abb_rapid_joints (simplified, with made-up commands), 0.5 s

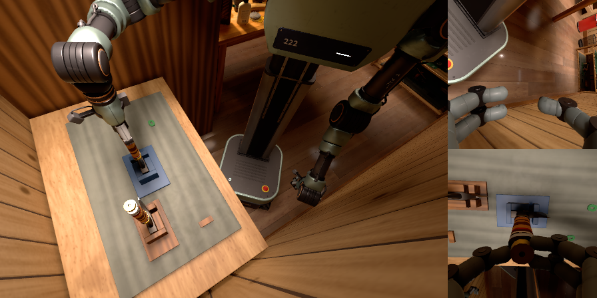R joints 3 68 113 71 -101 152, 409 -451 1034, 0 0 -100, -65 -76 0, 18, tips 0 -20 129, 12 16 130, -12 14 130. L joints 4 -6 44 -15 -95 -31, 175 218 624, -70 18 -69, -50 56 66, 33, tips 0 26 130, 12 -24 130, -12 -25 130. Torso joints 784. Base. Camera 665 -149 1547, -49 -4 -87, -24 97 9
T_ROB_R: MoveAbsJ [3.4,68.3,112.6,70.8,-101.4,151.8], v10, fine, tool0;
T_ROB_R: g_MoveTo 18.0;
T_ROB_R: Set_thumb [0.0,-20.2,128.9];
T_ROB_R: Set_index [11.5,16.1,130.1];
T_ROB_R: Set_middle [-11.5,13.6,129.6];
T_ROB_L: MoveAbsJ [4.4,-6.2,43.7,-14.6,-94.6,-31.3], v10, fine, tool0;
T_ROB_L: g_MoveTo 33.0;
T_ROB_L: Set_thumb [0.0,25.8,129.6];
T_ROB_L: Set_index [11.5,-24.1,130.1];
T_ROB_L: Set_middle [-11.5,-24.5,130.3];
Set_torso [783.5];
Set_base [0.0,0.0,0.0];

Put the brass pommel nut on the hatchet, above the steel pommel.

T_ROB_R: MoveAbsJ [3.1,68.8,112.7,71.3,-100.8,86.5], v10, fine, tool0;
T_ROB_R: g_MoveTo 23.4;
T_ROB_R: Set_thumb [0.0,-22.2,128.4];
T_ROB_R: Set_index [11.5,18.7,130.0];
T_ROB_R: Set_middle [-11.5,16.6,129.6];
T_ROB_L: MoveAbsJ [4.3,-6.3,43.7,-14.6,-94.6,-31.3], v10, fine, tool0;
T_ROB_L: g_MoveTo 32.8;
T_ROB_L: Set_thumb [0.0,26.5,129.6];
T_ROB_L: Set_index [11.5,-24.2,130.0];
T_ROB_L: Set_middle [-11.5,-23.9,130.1];
